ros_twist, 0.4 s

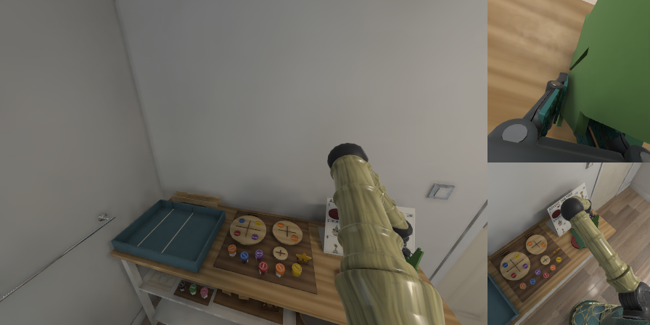R 222 -855 56, -29 28 -92, 67 74 1, 14. Camera 131 -59 829, 81 -43 -41, -47 -88 -1

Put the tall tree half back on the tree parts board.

twist: {linear: {x: 0.003, y: -0.001, z: 0.050}, angular: {x: 0.21, y: 0.26, z: 0.02}}
gripper: {position: 0.014}
